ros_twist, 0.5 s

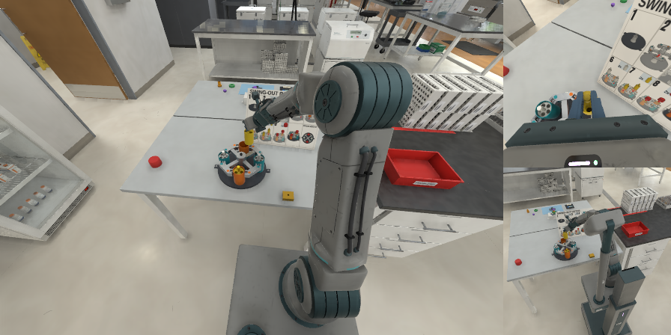R 645 238 216, 55 43 -71, 62 -78 1, 13. Base. Head 6 50. Camera 0 158 689, 64 7 -76, 11 -99 0

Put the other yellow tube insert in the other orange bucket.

twist: {linear: {x: -0.031, y: -0.032, z: -0.003}, angular: {x: -0.01, y: 0.00, z: -0.04}}
gripper: {position: 0.000}
cmd_vel: {linear: {x: 0.000, y: 0.000}, angular: {z: 0.000}}
head: {pan: 0.00, tilt: 0.00}
